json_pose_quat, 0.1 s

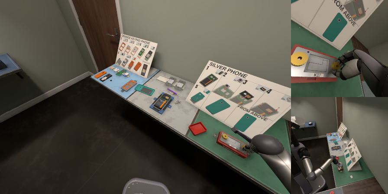R 369 -454 41, 0 0 -100, 49 -87 0, 16, tips 10 25 104, 18 55 105, 3 52 105, -11 49 102. Base. Camera 128 10 587, 67 11 -73, 15 -99 0
{"arm": {"position": [0.369, -0.454, 0.041], "rotation": [0.000, 0.968, 0.251, 0.000], "gripper": 0.016, "thumb": [0.010, 0.025, 0.104], "index": [0.018, 0.055, 0.105], "middle": [0.003, 0.052, 0.105], "ring": [-0.011, 0.049, 0.102]}, "base": [0.000, 0.000, 0.000]}

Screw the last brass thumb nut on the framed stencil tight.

{"arm": {"position": [0.370, -0.453, 0.042], "rotation": [0.000, 0.990, 0.144, 0.000], "gripper": 0.001, "thumb": [0.016, 0.047, 0.096], "index": [0.017, 0.041, 0.101], "middle": [0.004, 0.043, 0.102], "ring": [-0.011, 0.047, 0.102]}}
